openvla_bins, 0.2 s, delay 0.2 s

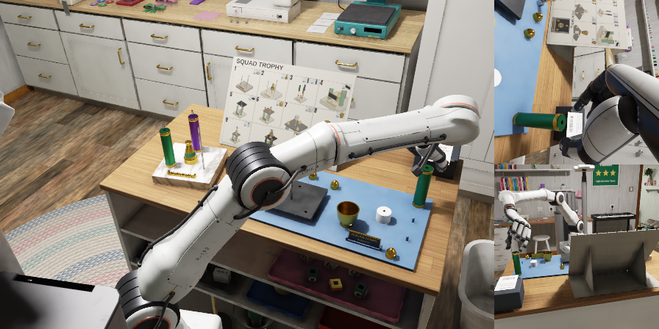R 468 -16 1162, 54 47 70, -49 -50 72, 36, tips 21 27 176, 22 107 178, 9 62 106, -14 58 94, -30 56 84. Base. Camera 1650, -5 -80 -59

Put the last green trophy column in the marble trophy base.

127 138 133 128 128 128 51 128 133 129 128 123 128 128 128 128 128 128 128 128 128 128 128 128 128
